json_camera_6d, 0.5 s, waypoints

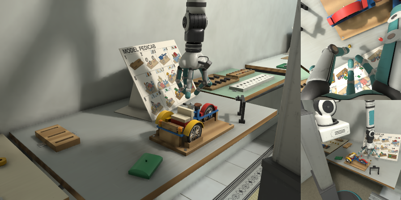R 155 -35 994, -1 95 31, -85 -17 50, 25, tips 0 -21 146, 113 -36 129, 12 17 146, -12 17 146, -108 -35 134. Base. Camera 388, 0 -95 -31
{"arm": {"position": [0.155, -0.035, 0.994], "rotation": [-0.529, 0.260, -0.808, -0.848, -0.169, 0.502], "gripper": 0.025, "thumb": [0.000, -0.021, 0.146], "index": [0.113, -0.036, 0.129], "middle": [0.012, 0.017, 0.146], "ring": [-0.012, 0.017, 0.146], "little": [-0.108, -0.035, 0.134]}, "base": [0.000, 0.000, 0.000]}

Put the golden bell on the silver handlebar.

{"arm": {"position": [0.155, 0.019, 1.031], "rotation": [-0.854, 0.167, -0.492, -0.520, -0.270, 0.811], "gripper": 0.025, "thumb": [0.000, -0.021, 0.146], "index": [0.113, -0.036, 0.129], "middle": [0.012, 0.017, 0.146], "ring": [-0.012, 0.017, 0.146], "little": [-0.114, -0.037, 0.127]}, "base": [0.000, 0.000, 0.000]}
